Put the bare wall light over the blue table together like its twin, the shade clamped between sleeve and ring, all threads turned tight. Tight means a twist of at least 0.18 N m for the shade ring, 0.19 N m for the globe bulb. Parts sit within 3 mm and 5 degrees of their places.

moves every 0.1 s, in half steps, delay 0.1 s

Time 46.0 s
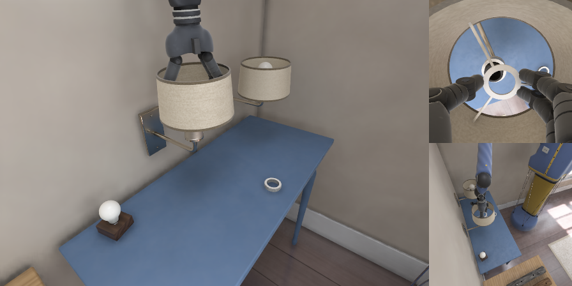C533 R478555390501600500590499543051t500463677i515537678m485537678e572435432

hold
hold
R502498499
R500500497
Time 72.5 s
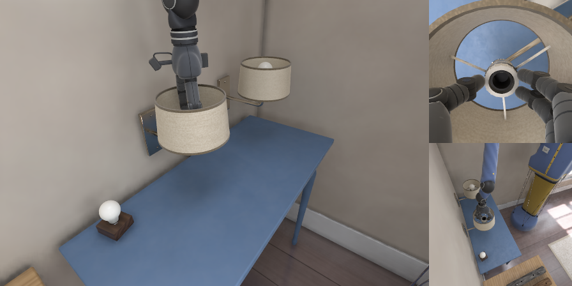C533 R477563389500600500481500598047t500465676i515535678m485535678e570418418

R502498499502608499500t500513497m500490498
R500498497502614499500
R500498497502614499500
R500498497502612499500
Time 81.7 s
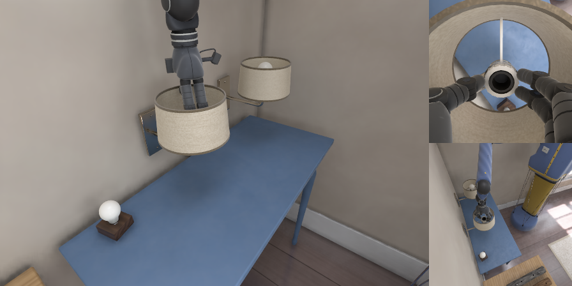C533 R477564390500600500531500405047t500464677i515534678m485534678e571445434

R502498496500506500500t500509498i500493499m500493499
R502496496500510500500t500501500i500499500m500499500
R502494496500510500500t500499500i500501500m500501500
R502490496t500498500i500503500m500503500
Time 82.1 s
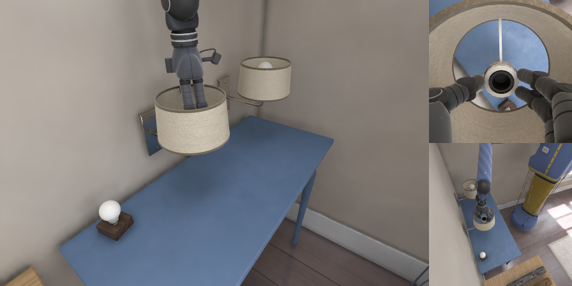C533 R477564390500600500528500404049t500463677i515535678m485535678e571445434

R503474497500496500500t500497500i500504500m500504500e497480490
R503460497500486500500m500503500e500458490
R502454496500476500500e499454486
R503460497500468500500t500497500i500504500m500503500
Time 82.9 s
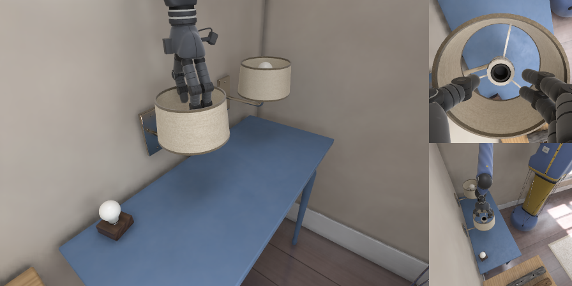C533 R477552390500600500556501417066t500455677i515544678m485544678e573431433

R502462496500464500500t500499500
R502464496500464500500
R503464497500464500500
R503464497500466500500
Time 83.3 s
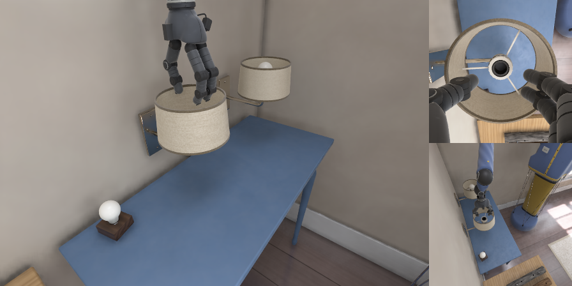C533 R477545389499600500574501432068t500454677i515545678m485545678e573426432

R503468497500474500500
R502472496500482500500
R502482499
hold
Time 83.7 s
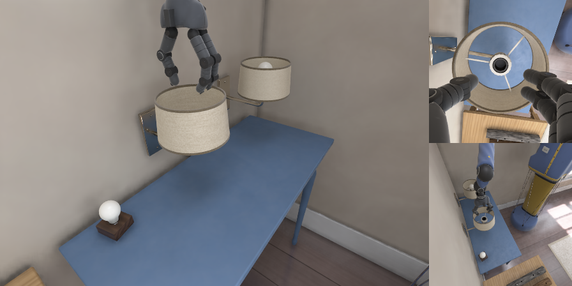C533 R477538389499600500586501449068t500454677i515545678m485545678e575420431

hold
hold
R502496496
hold
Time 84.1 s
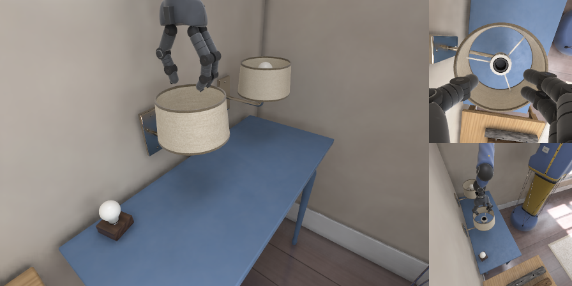C533 R477539390499600500586500449068t500454677i515545678m485545678e575420431

B502502500
R503498497 B507507500
B514514500
B522521500
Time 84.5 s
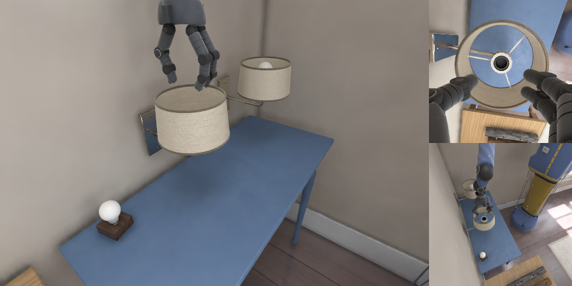C533 R475538388499600500586501449068t500454677i515545678m485545678e573420430

B530528500
B535533500
B539536500
B541538500
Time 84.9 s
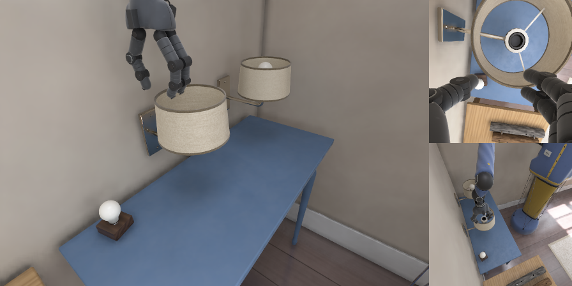C533 R456539378500600500586500449068t500454677i515545678m485545678e554421419

B541539500
B540538500
B537535501
B532531501
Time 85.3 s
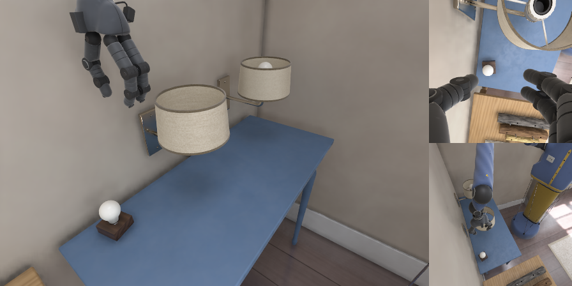C533 R436539367499600500586500449068t500454677i515545678m485545678e535420409

B526525500
B519518500
B511511500
hold
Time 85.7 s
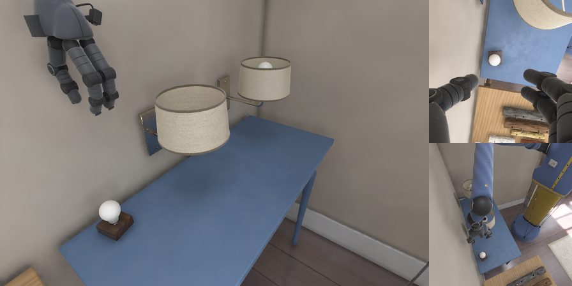C533 R426539361500600500586500449068t500454677i515545678m485545678e526420405

hold
hold
hold
hold
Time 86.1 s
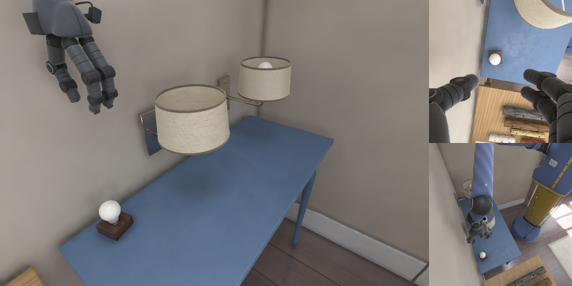C533 R427538362499600500586501449068t500454677i515545678m485545678e524420403

hold
hold
hold
hold
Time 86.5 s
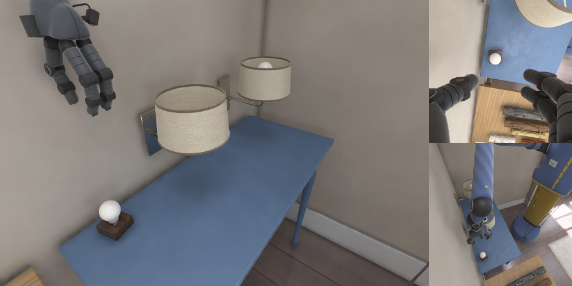C533 R426539361500600500586500449068t500454677i515545678m485545678e524420403

hold
R498520491500496500500
R493548485500490500500
R489576480500484500500
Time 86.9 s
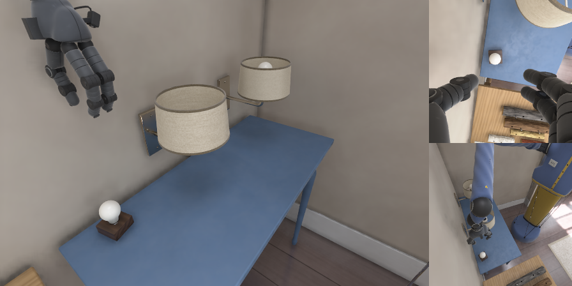C533 R426541361500600500587500451068t500454677i515545678m485545678e524421403

R485586478501480502500
R488596479501480502500
R489598483501480502500
R490598490500480500500e477570465
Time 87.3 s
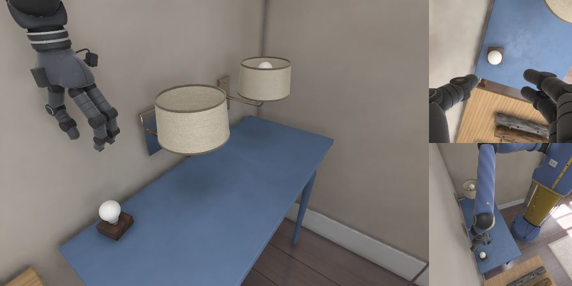C533 R422563357500600500594500465068t500454677i515545678m485545678e518435395

R489598493498480501500e480566465
R487598497500480503500e483582473
R488600502500478503500e486596476
R491600505501480502500e486594467
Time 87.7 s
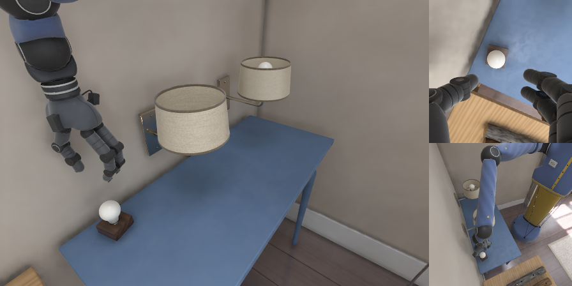C533 R419585357501600500598499479068t500454677i515545678m485545678e514451390

R491592508501482502500e490590465
R494576505501486502500e497584471
R495554504500492503500
R498526501
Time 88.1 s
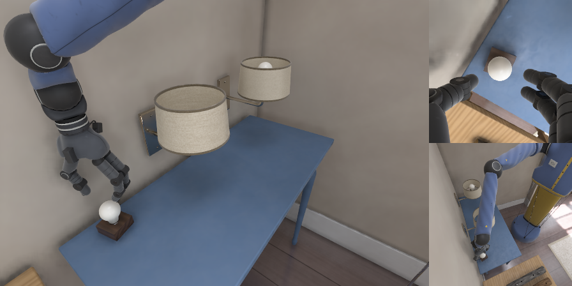C533 R417602358501600500599499489068t500454677i515545678m485545678e513465385

R502506499501498502500
hold
hold
hold
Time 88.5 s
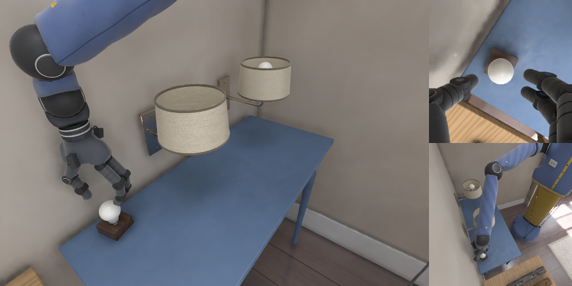C533 R417603358500600500600500490068t500454677i515545678m485545678e513466384

hold
R501498502
hold
hold
hold
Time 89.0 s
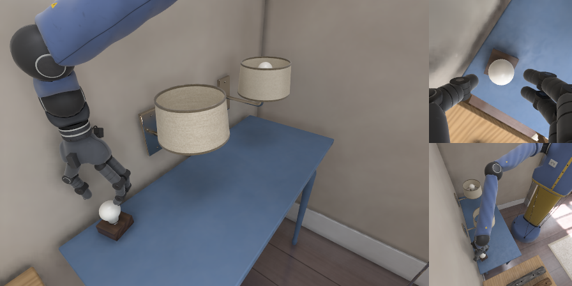C533 R417603359500600500600500490068t500454677i515545678m485545678e513466385

R503518497t500502500i500498500m500498500
R502540496t500506499i500495499m500495499
R505554496t500503500i500498500m500498500
R503550497t500507499i500494499m500494499
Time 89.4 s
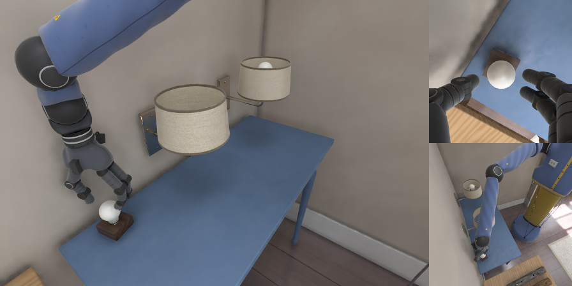C533 R417610358500600500600500490062t500458676i515542678m485542678e513472382

R502540499t500498500i500501500m500501500
R503530497i500501500
R503514497e502532483
Re503524487
